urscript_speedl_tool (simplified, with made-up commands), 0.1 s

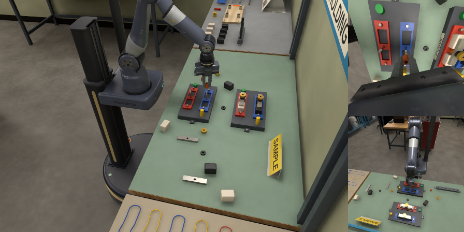R 117 838 1143, 0 100 0, 100 0 7, 17. Base. Camera 1816, -4 67 74, 100 6 0

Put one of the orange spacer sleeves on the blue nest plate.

speedl(in_tool([0.001, -0.002, 0.022, 0.00, 0.00, 0.00]), a=5)
rq_move(233)
set_base([0.000, 0.000, 0.00])
